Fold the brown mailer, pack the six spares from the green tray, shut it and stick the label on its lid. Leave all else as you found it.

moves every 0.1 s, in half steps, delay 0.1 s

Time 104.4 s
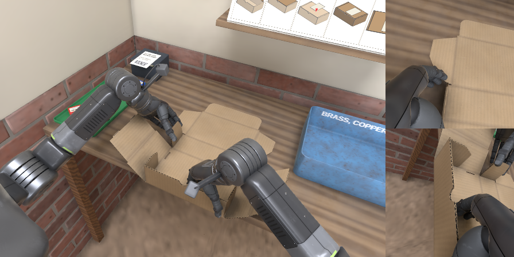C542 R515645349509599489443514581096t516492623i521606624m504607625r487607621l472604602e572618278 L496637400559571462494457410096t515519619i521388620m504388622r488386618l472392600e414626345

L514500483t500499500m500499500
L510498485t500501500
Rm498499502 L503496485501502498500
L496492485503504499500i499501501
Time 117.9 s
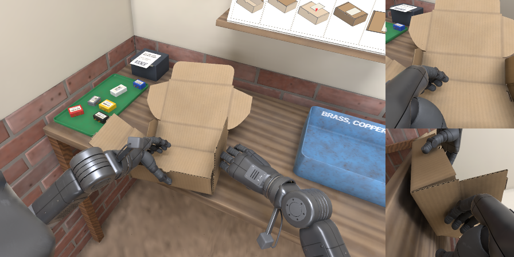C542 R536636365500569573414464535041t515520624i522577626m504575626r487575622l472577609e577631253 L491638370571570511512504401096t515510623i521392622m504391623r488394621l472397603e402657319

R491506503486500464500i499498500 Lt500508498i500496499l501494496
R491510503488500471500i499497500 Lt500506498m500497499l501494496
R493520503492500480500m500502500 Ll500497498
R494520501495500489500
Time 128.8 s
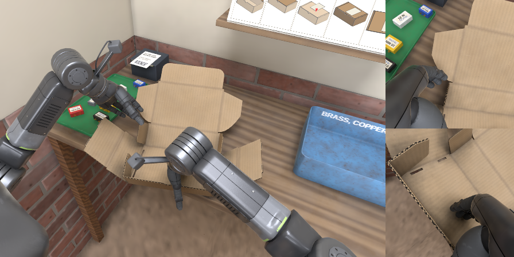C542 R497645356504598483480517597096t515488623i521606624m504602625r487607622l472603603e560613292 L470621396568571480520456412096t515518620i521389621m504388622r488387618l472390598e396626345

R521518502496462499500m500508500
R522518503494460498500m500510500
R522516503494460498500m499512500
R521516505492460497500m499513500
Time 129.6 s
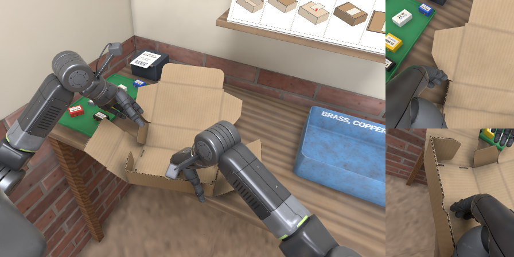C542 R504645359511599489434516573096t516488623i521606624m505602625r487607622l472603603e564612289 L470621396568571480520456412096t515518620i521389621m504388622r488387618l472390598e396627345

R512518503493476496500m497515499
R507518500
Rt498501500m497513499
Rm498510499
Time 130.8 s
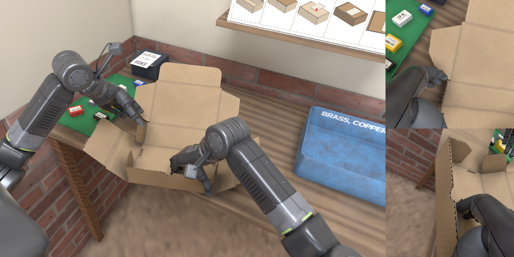C542 R507646360512599492422515561096t516490622i521606624m503614623r487607622l472603603e564612290 L470621397568571480520456412096t515518620i521389621m504388622r488387618l472390598e396627345

Rm501491503
Rm501489504
Rm501488504
Rm501487504
Rt499501500m501486504 L501498498
Rm502485504
Rm502484503
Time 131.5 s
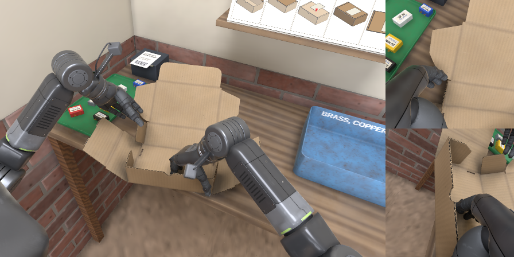C542 R506646361512599492422514561096t516491623i521606624m503612624r487607622l472603603e564612290 L470621397568571480520456413096t515518620i521389621m504388622r488387618l472390598e395627345

Rm502483503
Rm502482503
Rm502481503
Rm502481503
Rm502481503
Rm502481503
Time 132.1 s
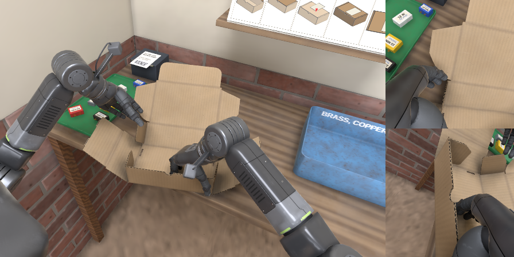C542 R506646361512599492422514561096t516491623i521606624m504608625r487607622l472603603e563612290 L470621397568571480520456412096t515518620i521389621m504388622r488387618l472390598e395627345

Rt499501500
Rm501483503
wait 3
Rm501487502
Rm500488502
Rm500489502
Rm500490502
Rm500491503
Rm500492503
hold
Rm500493502
Rm500494502
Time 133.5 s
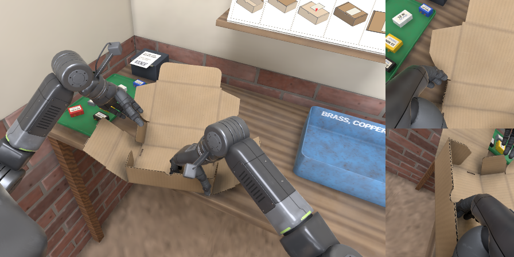C542 R506645361512599492422515560096t515492623i521606624m504603626r487607622l472603603e563612290 L470621397568571480520456412096t515518620i521389621m504388622r488387618l472390598e396627345

hold
Rm500495501
Rm500496501
Rm500497501 L501502498500498500500
L498518499500496500500
Rm499497502 L498528496
Rm499498502 L501526491500498500500
L509514487
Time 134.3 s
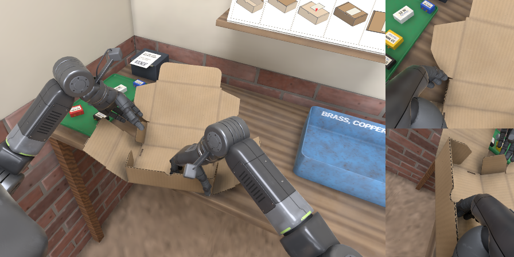C542 R506645360512599492422515560096t515492623i521606624m504604625r487607622l472603603e563612290 L470625396568571481522456413096t515518620i521389621m504388622r488387618l472390598e395629344

Rm499499501 L516508487
L519504489
Rt500500501m500500501 L518504491
L517504490502502501500
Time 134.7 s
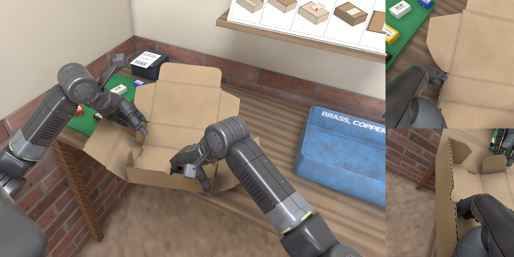C542 R506645360512599491422515560096t515492623i521606624m504604625r487607622l472603603e563612290 L473627394568571482522456413096t515518620i521389621m504388622r488387618l472390598e396631343

L509504487
Rt500501500m499500502 L502504482503506499500
Rm499501502 L496504478504508501500
L495504472506512502500m500501501
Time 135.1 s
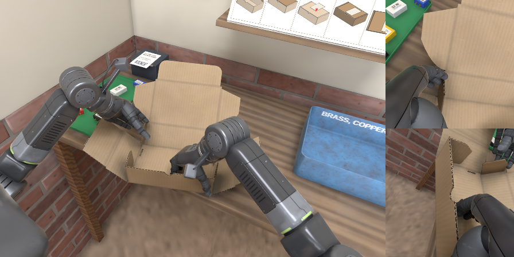C542 R507645360512599491422515560096t516492623i521606624m504605625r487607622l472603603e563612290 L474628391568571482520458411096t515518620i523387620m504387621r488387618l472390598e396632342

L493504467511518502500
L492504461513522502500i497502501
Rt500501500m499502501 L491506456513522502500i496503501
L493510457513516499500
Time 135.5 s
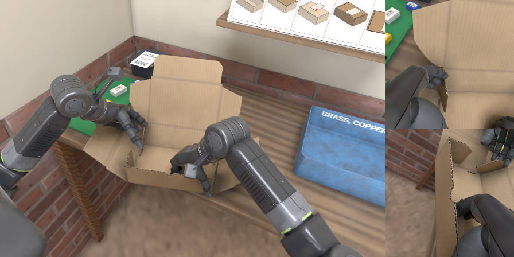C542 R507645360512599492422515560096t516492623i521606624m504605626r487607622l472603603e563612290 L472628385564574481509468406096t515519620i523386620m503387622r488387618l472390598e391634340

Rm499503501 L495514458512510496500i495504502m501502501
L495516461512504493500
L497518464511502491500
Rm499503501 L497522472514500490500m502503501
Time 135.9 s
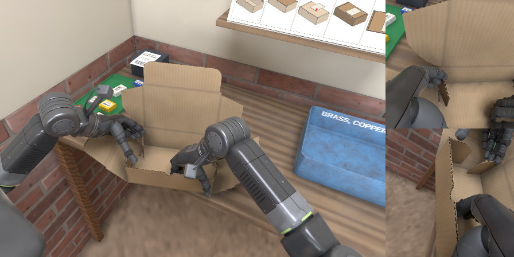C542 R507645360512599492422515560096t516493623i521606624m504605626r487607622l472603603e564612290 L471630377566574485503478403096t515519620i522387621m503386622r488387618l472390598e385639335

L497526479520500492500
Rm498504500 L499526487526498493500
L502528489527494496500i496504501e475526462
L507524493523488498500i495505501
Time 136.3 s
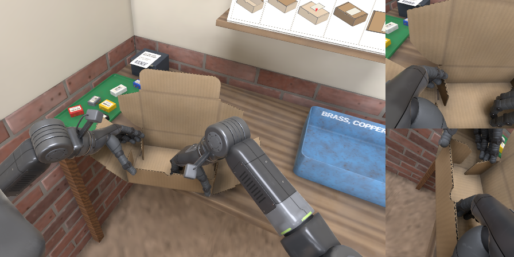C542 R507645360512599491422515560096t516493623i521606624m504605625r487607622l472603603e564612290 L470634374570571499503495400096t515518620i523386621m503387622r488387618l472390598e379645326

L514520497513478499500m502503500
Rm499504501 L520514499504468498500i494506501
L523512498498462499500i494506501
Rm499505501 L520512499497466498500i493506501
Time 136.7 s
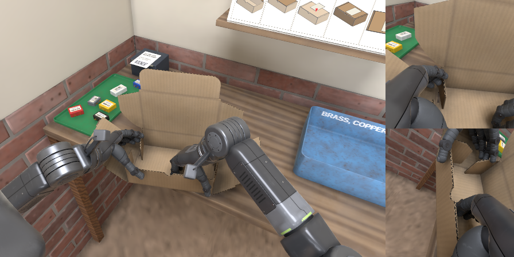C542 R507645360513599491422515560096t516493623i521606624m504606625r487607622l472603603e564612290 L473636374569569519521506402096t515518620i523387620m504388622r488387618l472390598e382650322

L514510500494478498500
Rt499497500 Li492506502
Rt499496500
Rt499496500 L499510502496500499500t502497501i491506502
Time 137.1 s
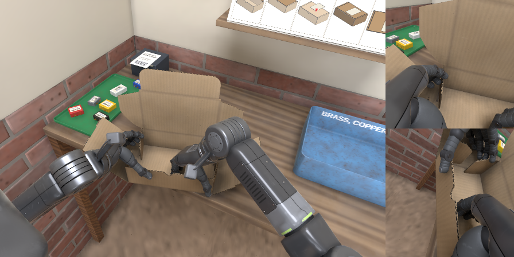C542 R507645360512599491422515560096t515491623i521606624m504606626r487607622l472603603e564612290 L475636374567569528533506406096t513520619i523388620m504387621r488387618l472390598e391653321

Rt500497500
Rm499505500 Lt503497501i490507502
hold
L499510502493502500500t503497501m503503502
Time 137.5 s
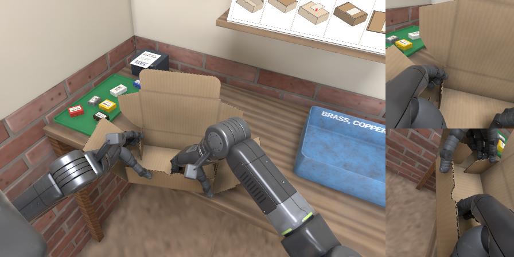C542 R507645360512599491422515560096t515488623i521606624m504606626r487607622l472603603e564612290 L475636374567569528532506406096t514519619i523388621m503387621r488387618l472390598e390653321

L497510505493506500500
L496510507493510500500t502497501i490507501
L494510508496510499500i489506501
L494512508494508498500m504502501
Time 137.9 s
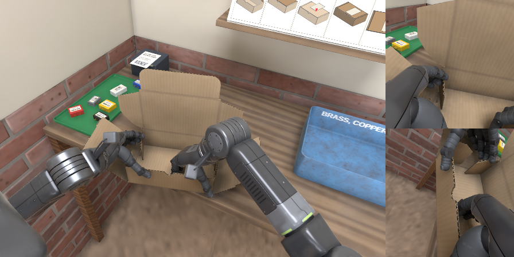C542 R507645360512599491422515560096t515488623i521606624m504607625r487607622l472603603e564612290 L474636375568569524527506404096t516519619i522389621m503389623r488387618l472390598e388653321

Lt500497501
L498512506493500500500i489504500
Lt499498501m505500500
Rm500503500 Li488503500m505499500
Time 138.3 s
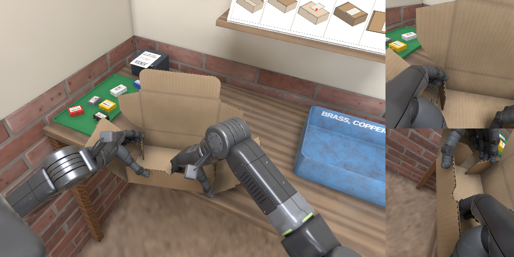C542 R507645360513599491422515560096t515488623i521606624m504607625r487607622l472603603e564612290 L474636375569569523525506403096t517517620i522390622m503390623r488387618l472390598e386652321

L498512506493502500500t498498501
L496512507493506500500t498498500
L492512509493508500500i488502499m506498499
L492510509494510501500
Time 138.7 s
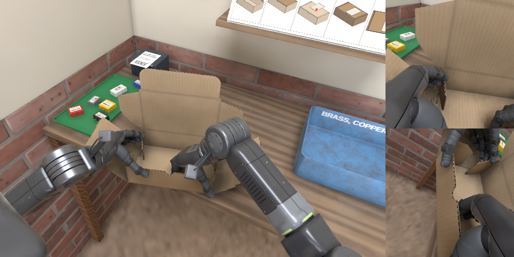C542 R507645360513599491422515561096t515488623i521606624m504607625r487607622l472603603e564612290 L474636375570569520522506403096t515517620i522390622m503390623r488387618l472390598e385652321

L492510509494510501500
L492510509493512500500t499500500i487502499m506498500
Rm499502501 L492510509493510500500m507498500
Li487502499
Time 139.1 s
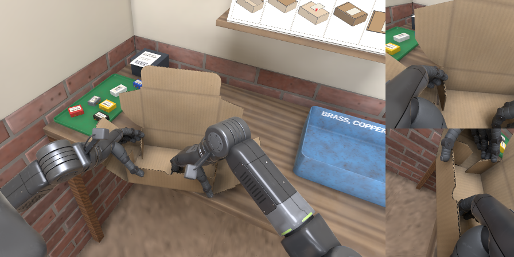C542 R507645360513599491422515561096t515488623i521606624m504607625r487607622l472603603e564612290 L472635375571569515515506401096t515517620i522389621m503389622r488387618l472390598e381650322

Lt499500500m507497500
L498512506t499501500
Li487501499m508497500
hold
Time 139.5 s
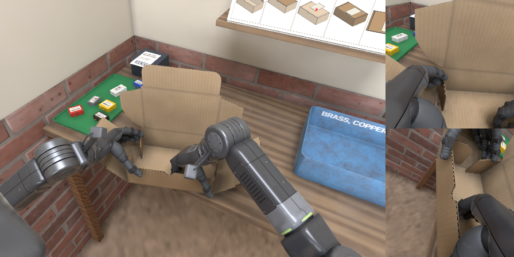C542 R507645360513599491422515560096t515488623i521606624m504607625r487607622l472603603e563612290 L472635376571569514513506401096t515518620i522389621m503389622r488387618l472390598e380650322

hold
Rm500502501 Lt500499500m508497501
R501516498493502496500 Li486502499
R497510498493508496500 L502512504494498501500m509498501
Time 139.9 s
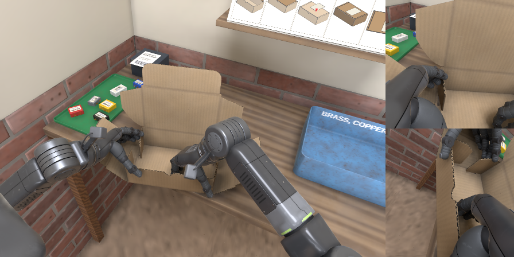C542 R507645360513599491422515561096t515488623i521606624m504607625r487607622l472603603e563612290 L472635376571569514513506401096t515518620i522388621m503387622r488387618l472390598e380650322

R494504498493516496500 L502514504493496500500
R491500499494520494500m500503501 L503514502493494500500
R492484497496518495500e499480509 L503514502493494500500t501499500i486504499
R497448498497512498500 Li485504500
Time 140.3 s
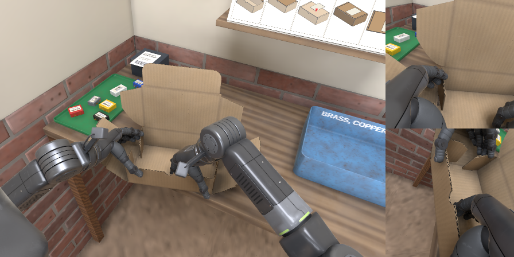C542 R505645359513599488429517569096t515488623i521606624m504606626r487607622l472603603e563612290 L472635375571569516516507402096t514518619i522387620m503387622r488387618l472390598e381650322

R506416502502508504500m500500499 Lt501500501m509499500
R522412503511502509500m500498499 Lt501500501
R541424503516498516500 Lm510499500
R557434505522496522500
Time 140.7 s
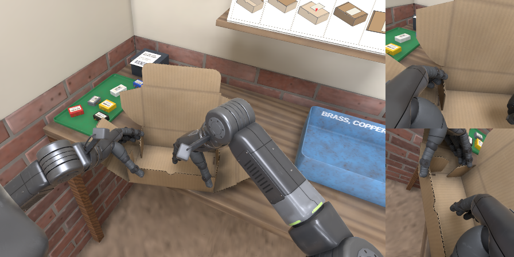C542 R508630360508599492432511572096t515488623i521606624m504607625r487607622l472603603e565605291 L472635376571569517517507402096t515519620i522387621m503387622r488387618l472390598e382651322

R566442506524494526500t500509501i500496501m500495500r500496500l500497502 Li485505499
R577448501525494527500t500514501i500491501m500490500r500491500l500492504 Lt500498500i484505499
R582452497525496527500t500516501i500488501m500488500r500489500l500490505
R587460493525498524500t500513500i500487500m500488500r500489500l500490504
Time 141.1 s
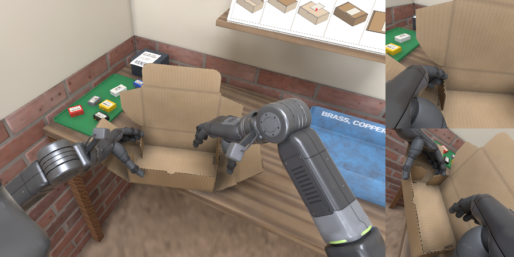C542 R522617361490599510429486569086t515498624i521599625m504600625r487600622l472597606e574607281 L472635376570569517517507402096t515519620i522387620m503387622r488387618l472390598e382651322

R589472497525500520500t500513500i500488500m500488500r500489500l500489502 Li484506500m510500500
R590488503529504515500t500514500i500488500m500488500r500489500l500490501e526520440
R590504510529508510500t500508500i500488500m500488500r500489500l500488500e521524444 Lm511500500
R590518517530514506500t500505500i500489500m500488500r500489500l500495500e515530450
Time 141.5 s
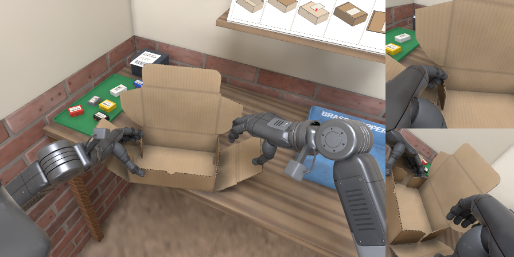C542 R540612361478593529433464565054t515515624i521583625m504585625r487586622l473583609e580611268 L472635376570569517517507402096t515518620i522387620m503387622r488387618l472390598e382651322

R588532523529516503500t500502500i500495500m500495500r500494500l500495500e506536456 Le496498502
R588536527531518501500t500502500i500496500m500495500r500495500e501536462 Li483507500
R577532525527518499500t500499500i500499500m500499500r500496500 L498512503m511501500
R545520516517512500500t500507499i500495499m500497499
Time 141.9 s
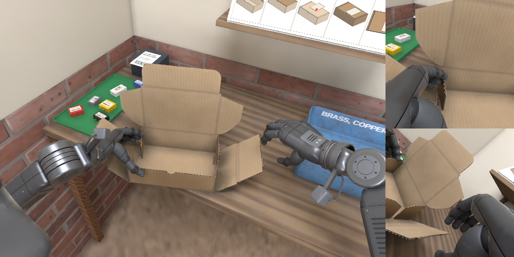C542 R559618367480584551442448563043t515518624i521575625m504576625r487577622l472577609e582617259 L472635376570569517517507402096t515518620i522388620m503387622r488387618l472390598e381650322

R513504506t500502500i500499500m500499500
Rt500507499i500496499m500498499
Rt500498500i500502500m500500501 Li483507501m511501501
hold
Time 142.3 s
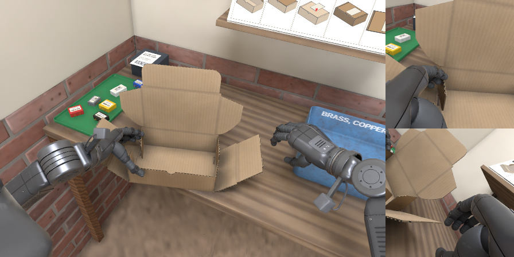C542 R562620368482581556444445562036t515522624i521572625m504574625r487575622l472577609e582620256 L472635376570569517517507402096t515518620i522388621m504387622r488387618l472390598e381650322

Ri500503501 Li483507500
hold
R495500504
Li482506499m511500500
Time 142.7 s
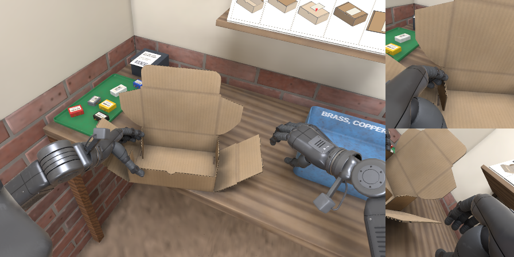C542 R562620368482581556444445562040t515519624i521575626m504574626r487575622l472577609e582620256 L472635376570569517517507402096t515518620i522389621m504388622r488387618l472390598e381650322

R495500504 Lt501500501i482505499
hold
hold
hold
R497530508500498500500
